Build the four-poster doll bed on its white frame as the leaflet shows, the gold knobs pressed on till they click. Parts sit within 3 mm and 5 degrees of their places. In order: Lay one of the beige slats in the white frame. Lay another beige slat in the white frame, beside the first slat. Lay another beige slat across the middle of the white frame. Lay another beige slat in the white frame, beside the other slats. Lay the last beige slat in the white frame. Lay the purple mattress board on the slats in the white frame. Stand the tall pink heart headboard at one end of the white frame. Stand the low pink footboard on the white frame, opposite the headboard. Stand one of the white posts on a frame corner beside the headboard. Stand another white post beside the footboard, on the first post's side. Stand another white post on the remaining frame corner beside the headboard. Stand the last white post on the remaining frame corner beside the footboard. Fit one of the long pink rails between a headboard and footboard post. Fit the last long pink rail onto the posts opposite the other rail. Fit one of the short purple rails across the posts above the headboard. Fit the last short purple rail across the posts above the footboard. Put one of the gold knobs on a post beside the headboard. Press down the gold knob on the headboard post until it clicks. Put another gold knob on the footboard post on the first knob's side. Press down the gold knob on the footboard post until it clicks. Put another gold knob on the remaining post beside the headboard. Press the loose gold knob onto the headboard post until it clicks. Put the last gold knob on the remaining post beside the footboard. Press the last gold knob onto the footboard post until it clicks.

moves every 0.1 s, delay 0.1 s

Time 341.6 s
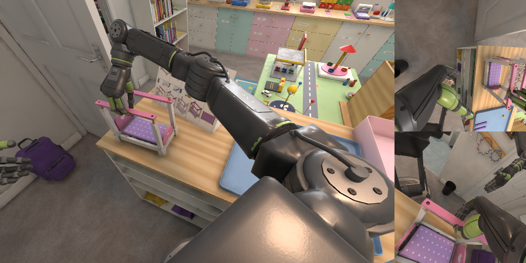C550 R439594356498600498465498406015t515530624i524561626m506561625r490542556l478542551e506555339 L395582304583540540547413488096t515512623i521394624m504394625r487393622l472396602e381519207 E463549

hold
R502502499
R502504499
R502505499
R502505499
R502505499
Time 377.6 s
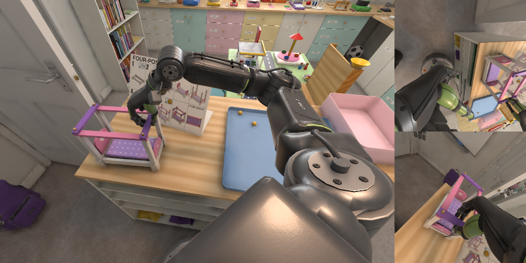C550 R458597343501600499400501509019t515529625i524562625m506563625r490543556l478542551e555566345 L385591274583518553522402498096t515512623i521394624m504394625r487393622l472396602e378535178 E463549

R502499499t500497499l500499503
Rr500498507l501498506
Rt500501500r500500504
Rr500499503l500500503
Rr500500502l500500502
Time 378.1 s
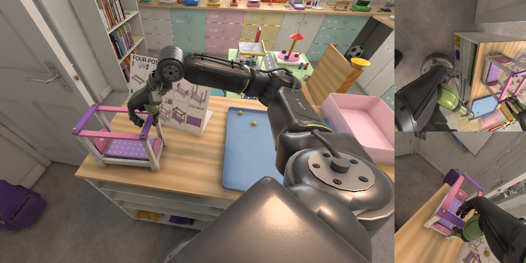C550 R458597343501600499400501509029t515525624i524568625m506569625r490541562l479539557e556566344 L385591274583518553522402498096t515512623i521394624m504394625r487393622l472396602e379535178 E463549

Rl500500502
Rr500500502
R501497500t500498500i500501500m500501500r500500502
R502490500
R504483500
R514479504
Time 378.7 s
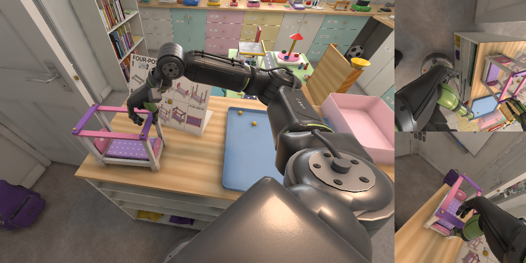C550 R458594343501600499400501509030t515524625i524569625m506569625r490541565l478539559e555566345 L385591274583518553522402498096t515512623i521394624m504394625r487393622l472396602e379535178 E463549

R525479510
R538491515
R546505517
R548515518
R547518519
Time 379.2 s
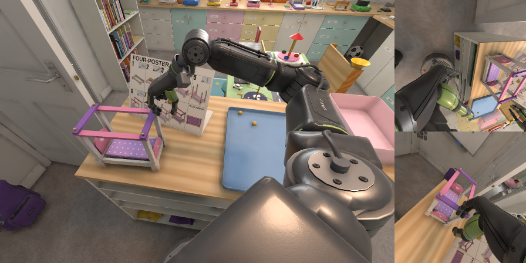C550 R478592351500600499400500509031t515523625i524569625m506570625r490541566l478539559e574562339 L385591274583518553522402498096t515512623i521394624m504394625r487393622l472396602e378535178 E463549

R545520518
R545520518
R545520517
R546520517
R546520517
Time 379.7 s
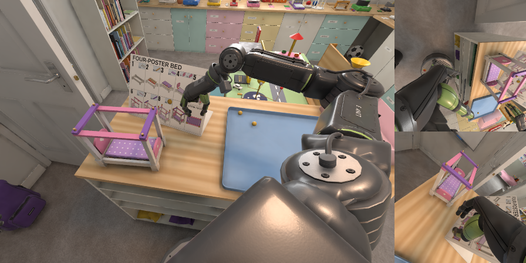C550 R502603362500600499400500509031t515523625i524569625m506570625r490541566l478539559e593558327 L385591274583518553522402498096t515512623i521394624m504394625r487393622l472396602e378535178 E463549

R545520518
R545520518500501500500
R545520517
R545520517
R545520517
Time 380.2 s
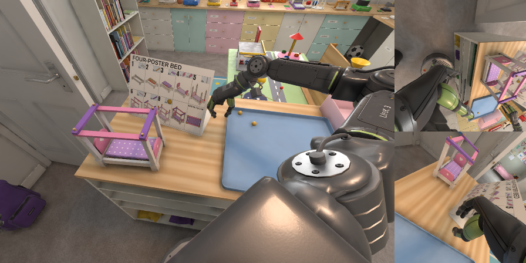C550 R525614371500600499401500511031t515523625i524569625m506570625r490541566l478539559e600553319 L385591274583518553522402498096t515512623i521394624m504394625r487393622l472396602e378535179 E463549

R545520517
R545520517
R545520517
R545520517501500500500
R544520516
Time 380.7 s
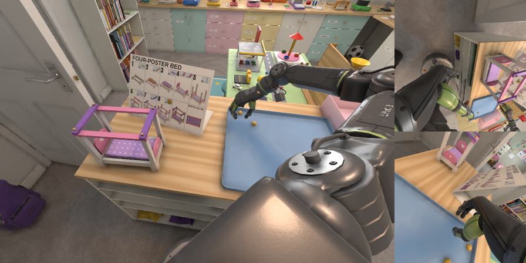C550 R549625381500600499401500511031t515523625i524569625m506570625r490541566l478539559e602551317 L385591274583518553522402498096t515512623i521394624m504394625r487393622l472396602e378535179 E463549

R542521515
R536522514
R530521511
R520519507
R510515503
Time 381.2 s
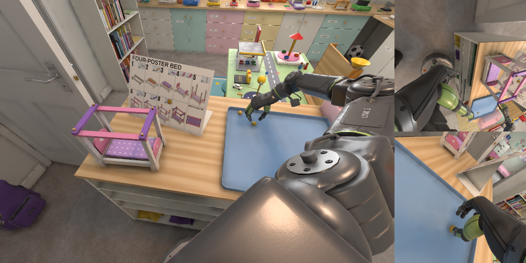C550 R569638389499600500401499511031t515523625i524569625m506570625r490541566l478539559e598558321 L385591274583518553522403498096t515512623i521394624m504394625r487393622l472396602e378535179 E463549

R504508500
hold
hold
hold
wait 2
R499498499
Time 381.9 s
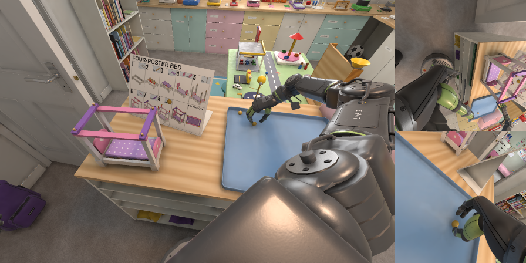C550 R571641389500600500401500511031t515523625i524569625m506570625r490541566l478539559e596561323 L385591274583518553522402498096t515512623i521394624m504394625r487393622l472396602e378535179 E463549

R498498499
hold
hold
hold
R502499502
R503500505
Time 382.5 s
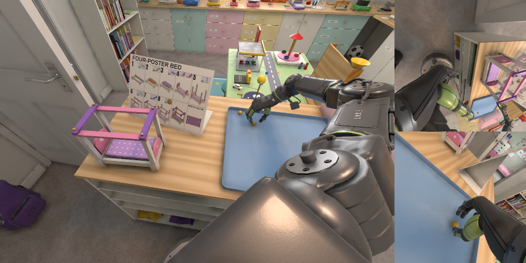C550 R570641389500600500401500511031t515523625i524569625m506570625r490541566l478539559e596561323 L385591274583518553522402498096t515512623i521394624m504394625r487393622l472396602e378535179 E463549

R501502504e493502507
R500503501e496501503
R500505499e498504502
R501509497
R501509499
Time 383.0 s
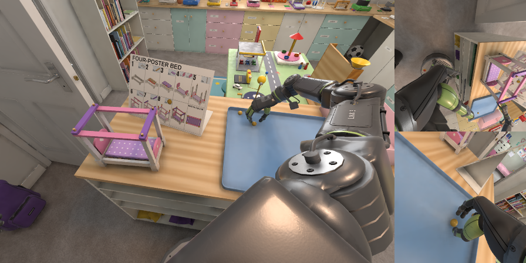C550 R571644391500600500401500511031t515523625i524569625m506570625r490541566l478539559e593564325 L385591274583518553522403498096t515512623i521394624m504394625r487393622l472396602e378535178 E463549

R500509499
R499507499
R500505499
hold
R500499499
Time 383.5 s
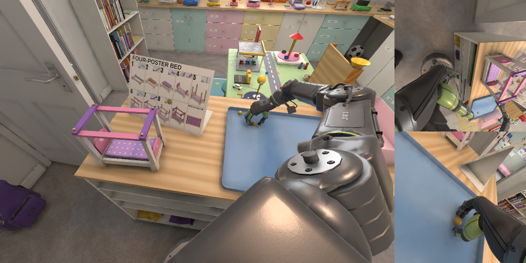C550 R571648391500600500401500511031t515523625i524569625m506570625r490541566l478539559e591566326 L385591274583518553522402498096t515512623i521394624m504394625r487393622l472396602e378535179 E463549

hold
hold
R500499499
R500500499
Rt500501500
hold
Rm500501500
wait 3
R500499499t500506500i500496500m500496500
hold
Ri500496500m500495500
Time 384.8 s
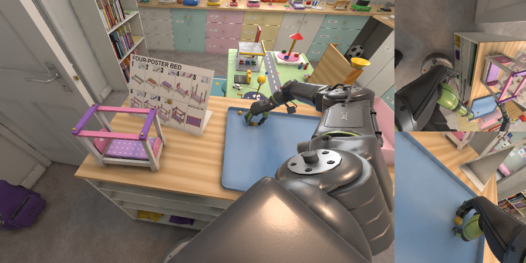C550 R571648391500600500401500511030t515524625i524569625m506569625r490541566l478539559e591567326 L385591274583518553522402498096t515512623i521394624m504394625r487393622l472396602e378535179 E463549

Rt500506500i500496500m500495500
Ri500496500m500495500
Rt500505500i500496500m500495500
Rt500503499i499500500m500499500
Rt501507498i499499500m500498499r500500499
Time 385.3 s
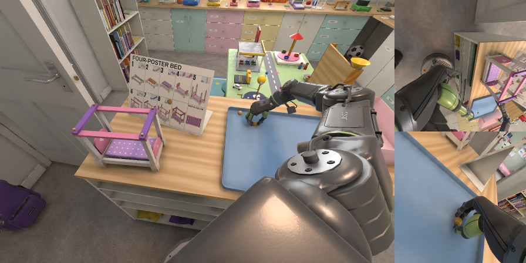C550 R571648391500600500401500511019t515529625i524563625m506563626r490541566l478539559e591567326 L385591274583518553522402498096t515512623i521394624m504394625r487393622l472396602e378535179 E463549

Rt501510497i499498499m500498498r500500497l501500497
Rm500497498
R500498499i500496499m500496499r500500497
R500491499r500500497l500500498
R500480499m500495499l500500498
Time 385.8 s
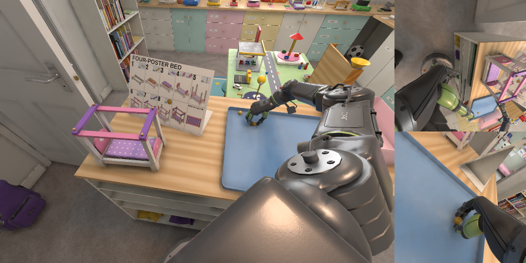C550 R571648391500600500401500511017t515531624i524564625m506563625r490541563l479539557e591567326 L385591274583518553522402498096t515512623i521394624m504394625r487393622l472396602e378535179 E463549

R499468498r500500497l500500498
R496460497l500501498
R489455497500502500500
R480454496500504500500t500505499m500497499r499501499l500501499
R470458495500505500500
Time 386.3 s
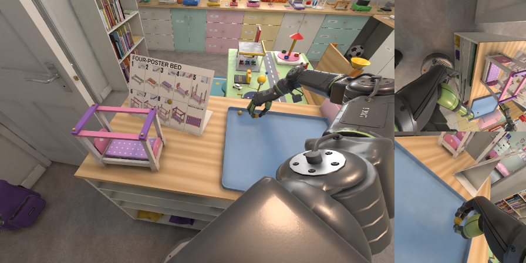C550 R569631391500600500401500512017t515531624i524564625m506563626r490540559l479540554e597557322 L385591274583518553522403498096t515512623i521394624m504394625r487393622l472396602e378535178 E463549

R462464493500506501500i499497499
R456473492500508501500r500501501l500500501
R452480492500509500500
R450484491500510500500
R449486491500511501500
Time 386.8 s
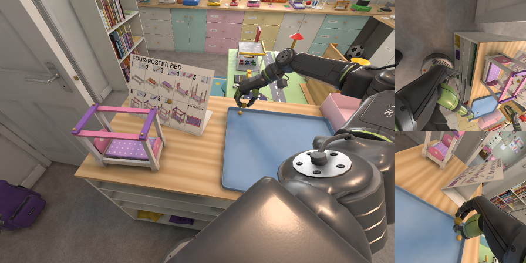C550 R547614388500600500403500525018t515530625i524563625m506563626r490542559l478541554e601551318 L385591274583518553522402498096t515512623i521394624m504394625r487393622l472396602e378535179 E463549

R449486491500510501500
R450486491500510500500
R449486491500511501500
R449486491500511501500
R450486491500510500500t500507498e477509521
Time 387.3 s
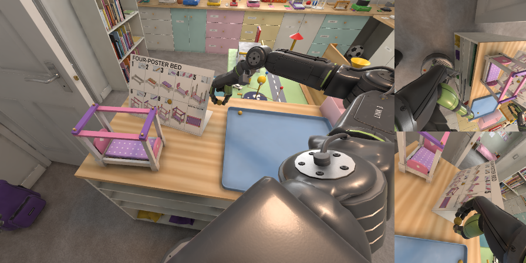C550 R519607383500600500410500543018t515530625i524563625m506563626r490542560l478541554e597555323 L385591274583518553522402498096t515512623i521394624m504394625r487393622l472396602e378535179 E463549

R450486492501510500500m500496498r500500499l501500499e473508522
R449485491501510500500t500508498
R450486490500511500500i499496499
R450485491500511501500t500507499
R449486491500510501500t500506499i500497499m500497499
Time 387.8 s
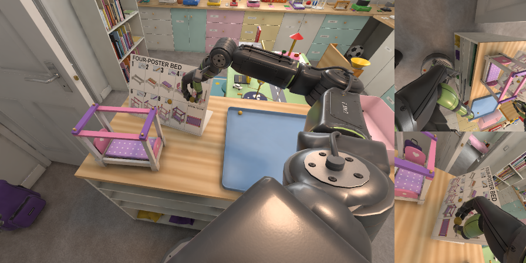C550 R492600379500600500419500559017t515531624i524563625m506563625r490542559l479541553e581561335 L385591274583518553522402498096t515512623i521394624m504394625r487393622l472396602e378535178 E463549

R450487491501510500500
R450486491501510500500
R450486491500510500500t501506498r500500501l500500501
R450486491500510500500
R450486491501510500500e444492506
